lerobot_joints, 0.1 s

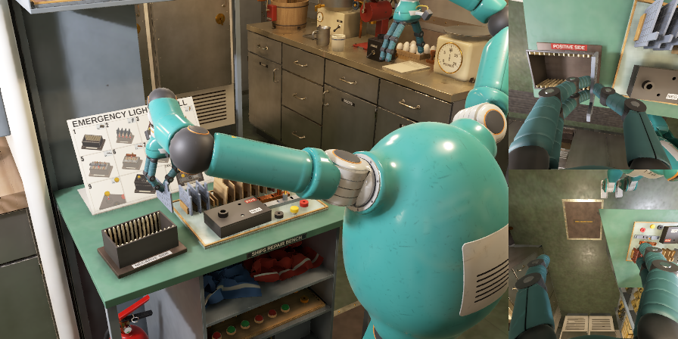R joints 156 80 -104 92 135 -115 -44, 328 -270 457, 0 0 -100, 0 100 0, 126, tips 0 -75 146, 12 74 147, -12 74 147. L joints 104 94 -92 93 -76 84 -69, 456 467 186, 9 5 -99, 4 -100 -4, 0, tips 0 7 144, 12 -9 146, -12 -9 146. Torso joints 482. Base. Camera -717 938 843, 75 -49 -45, -55 -83 -1
{"right_j1.pos": 155.6, "right_j2.pos": 79.5, "right_j3.pos": -103.5, "right_j4.pos": 91.6, "right_j5.pos": 135.1, "right_j6.pos": -114.6, "right_j7.pos": -43.8, "right_grip.pos": 100, "right_thumb_x.pos": 0.0, "right_thumb_y.pos": -74.9, "right_thumb_z.pos": 145.6, "right_index_x.pos": 11.5, "right_index_y.pos": 73.6, "right_index_z.pos": 146.7, "right_middle_x.pos": -11.5, "right_middle_y.pos": 73.6, "right_middle_z.pos": 146.7, "left_j1.pos": 104.4, "left_j2.pos": 94.5, "left_j3.pos": -92.1, "left_j4.pos": 92.7, "left_j5.pos": -76.5, "left_j6.pos": 84.4, "left_j7.pos": -69.4, "left_grip.pos": 0, "left_thumb_x.pos": 0.0, "left_thumb_y.pos": 6.9, "left_thumb_z.pos": 144.5, "left_index_x.pos": 11.5, "left_index_y.pos": -9.3, "left_index_z.pos": 146.2, "left_middle_x.pos": -11.5, "left_middle_y.pos": -9.4, "left_middle_z.pos": 146.3, "t1.pos": 481.6, "forward.pos": 0.0, "left.pos": 0.0, "turn_left.pos": 0.0}

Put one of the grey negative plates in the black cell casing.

{"right_j1.pos": 155.6, "right_j2.pos": 79.5, "right_j3.pos": -103.5, "right_j4.pos": 91.7, "right_j5.pos": 135.1, "right_j6.pos": -114.6, "right_j7.pos": -43.8, "right_grip.pos": 100, "right_thumb_x.pos": 0.0, "right_thumb_y.pos": -74.9, "right_thumb_z.pos": 145.6, "right_index_x.pos": 11.5, "right_index_y.pos": 73.6, "right_index_z.pos": 146.8, "right_middle_x.pos": -11.5, "right_middle_y.pos": 73.6, "right_middle_z.pos": 146.8, "left_j1.pos": 104.5, "left_j2.pos": 95.5, "left_j3.pos": -95.3, "left_j4.pos": 93.7, "left_j5.pos": -76.6, "left_j6.pos": 81.6, "left_j7.pos": -70.2, "left_grip.pos": 0, "left_thumb_x.pos": 0.0, "left_thumb_y.pos": -11.0, "left_thumb_z.pos": 134.3, "left_index_x.pos": 11.5, "left_index_y.pos": 6.0, "left_index_z.pos": 138.6, "left_middle_x.pos": -11.5, "left_middle_y.pos": 5.9, "left_middle_z.pos": 138.6, "t1.pos": 481.6, "forward.pos": 0.0, "left.pos": 0.0, "turn_left.pos": 0.0}
